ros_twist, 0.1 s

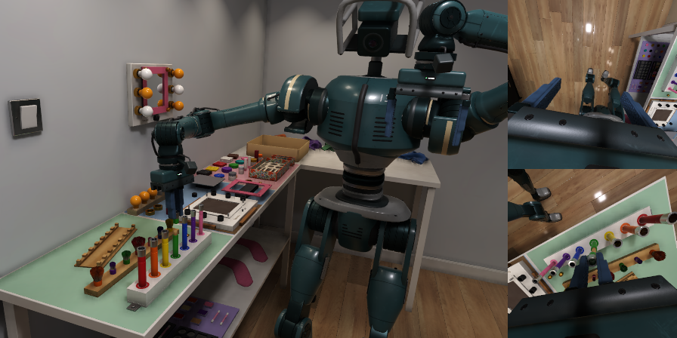R 446 -375 164, 1 10 -99, 100 -7 0, 16. L 379 173 438, 0 0 -100, 0 -100 0, 110. Base. Camera 1166 226 556, -85 -45 -27, -48 88 5

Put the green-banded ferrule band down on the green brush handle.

right_twist: {linear: {x: 0.000, y: 0.000, z: 0.000}, angular: {x: 0.00, y: 0.00, z: 0.00}}
right_gripper: {position: 0.000}
left_twist: {linear: {x: 0.000, y: 0.000, z: 0.000}, angular: {x: 0.00, y: 0.00, z: 0.00}}
left_gripper: {position: 0.110}
cmd_vel: {linear: {x: 0.000, y: 0.000}, angular: {z: 0.00}}
